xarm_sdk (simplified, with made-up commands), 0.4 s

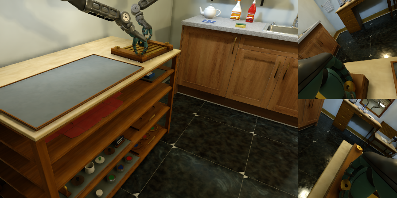R 268 -179 882, 1 -1 -100, -94 -34 -1, 22, tips 15 28 125, 24 65 126, 6 64 125, -10 42 56. L -18 81 882, 0 0 -100, 53 85 0, 22, tips 16 -27 124, 23 -63 125, 6 -65 125, -10 -42 56. Base. Camera -1090 826 1295, 68 -53 -50, -59 -80 5
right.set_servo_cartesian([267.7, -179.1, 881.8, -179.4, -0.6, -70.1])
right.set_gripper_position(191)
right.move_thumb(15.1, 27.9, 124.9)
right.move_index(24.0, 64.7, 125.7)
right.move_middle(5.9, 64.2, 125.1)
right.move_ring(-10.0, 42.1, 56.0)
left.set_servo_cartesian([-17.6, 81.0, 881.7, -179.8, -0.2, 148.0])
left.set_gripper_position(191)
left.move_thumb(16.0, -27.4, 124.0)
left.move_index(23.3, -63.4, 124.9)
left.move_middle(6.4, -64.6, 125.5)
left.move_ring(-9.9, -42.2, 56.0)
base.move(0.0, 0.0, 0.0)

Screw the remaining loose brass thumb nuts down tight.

right.set_servo_cartesian([266.9, -179.6, 881.6, -179.4, 0.1, -122.9])
right.set_gripper_position(61)
right.move_thumb(17.4, 44.6, 120.5)
right.move_index(22.9, 57.8, 123.7)
right.move_middle(6.1, 58.1, 122.6)
right.move_ring(-9.9, 41.3, 56.5)
left.set_servo_cartesian([-17.8, 79.8, 881.7, -180.0, 0.2, 95.1])
left.set_gripper_position(61)
left.move_thumb(14.6, -40.1, 120.7)
left.move_index(22.5, -58.1, 124.0)
left.move_middle(6.2, -56.8, 122.8)
left.move_ring(-9.9, -41.9, 56.0)
